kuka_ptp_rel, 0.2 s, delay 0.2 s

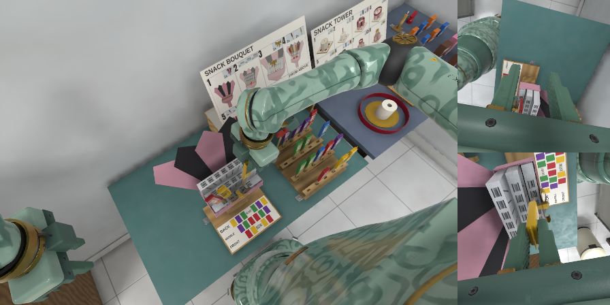R joints 75 27 -84 111 109 -105 26, 372 -47 341, -1 12 -99, -100 0 1, 12. L joints 112 70 -101 121 137 -114 -3, 365 321 473, 0 0 -100, 100 -1 0, 34. Torso joints 495. Base. Camera 190 105 905, 38 -21 -90, -58 -82 -5

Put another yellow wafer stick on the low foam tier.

R: PTP_REL {A1 -1.00, A2 0.01, A3 -0.08, A4 -0.09, A5 -1.41, A6 0.57, A7 -0.68}
R: GRIP(10.4)
L: PTP_REL {A1 0.03, A2 -0.08, A3 -0.01, A4 0.02, A5 0.02, A6 -0.01, A7 0.10}
